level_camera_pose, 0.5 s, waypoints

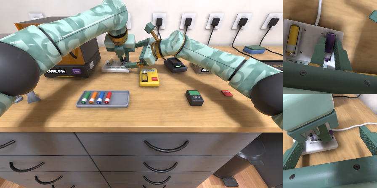R -43 196 515, -81 35 46, 28 -46 84, 110. L -79 215 521, 2 87 50, 100 0 -6, 19. Camera 258, 0 64 77, 100 0 0
R489549379419535546528454584110 L480554380502587550600500494019

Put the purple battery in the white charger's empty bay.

R489550379419535547528453584110 L480551381
